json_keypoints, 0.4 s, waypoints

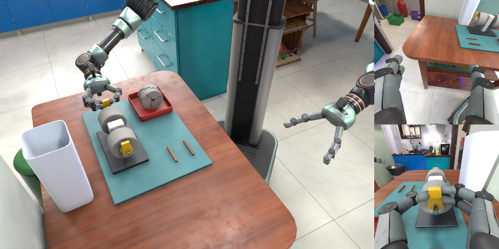R 530 -352 129, 65 75 -10, 76 -65 2, 19, tips 0 -21 129, 12 15 130, -12 16 130. L 447 274 119, 70 -56 -44, -61 -79 4, 126, tips 0 75 145, 12 -74 147, -12 -74 147. Base. Camera 1097 188 731, -66 -29 -69, -38 92 -3
{"right": {"points": [451.8, -442.6, 140.1, 515.1, -339.5, 128.2, 544.8, -365.1, 129.1], "thumb": [0.0, -20.6, 128.7], "index": [11.5, 15.1, 129.6], "middle": [-11.5, 16.3, 130.1]}, "left": {"points": [362.9, 341.5, 171.6, 403.0, 216.1, 122.6, 491.6, 332.1, 116.1], "thumb": [0.0, 75.2, 145.4], "index": [11.5, -74.1, 146.5], "middle": [-11.5, -74.1, 146.5]}, "base": [0.0, 0.0, 0.000]}

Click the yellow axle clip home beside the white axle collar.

{"right": {"points": [451.6, -443.0, 131.8, 520.4, -344.6, 120.0, 539.1, -360.7, 120.6], "thumb": [0.0, -6.9, 121.3], "index": [11.5, 4.2, 123.8], "middle": [-11.5, 4.7, 124.8]}, "left": {"points": [363.0, 341.6, 171.5, 403.1, 216.1, 122.6, 491.7, 332.1, 116.0]}, "base": [0.0, 0.1, 0.000]}
